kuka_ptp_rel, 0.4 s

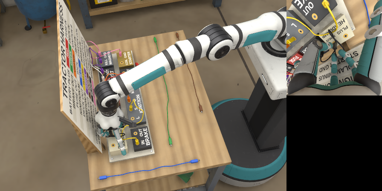R joints -14 71 31 -1 73 15, 812 188 111, 9 0 -100, 100 0 9, 25, tips 0 -20 147, 113 -37 129, 12 17 147, -12 17 147, -111 -36 131. Torso joints 745. Base. Camera 731 747 1171, -6 -55 -84, -98 18 -5

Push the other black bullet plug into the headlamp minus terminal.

PTP_REL {A1 -0.03, A2 1.07, A3 -2.05, A4 0.00, A5 0.98, A6 0.00}
GRIP(10.5)
SET_thumb({thumb_x 0.0, thumb_y 6.0, thumb_z 0.1})
SET_middle({middle_x -3.6, middle_y -5.3, middle_z 0.2})
SET_ring({ring_x 3.1, ring_y -4.3, ring_z 0.2})
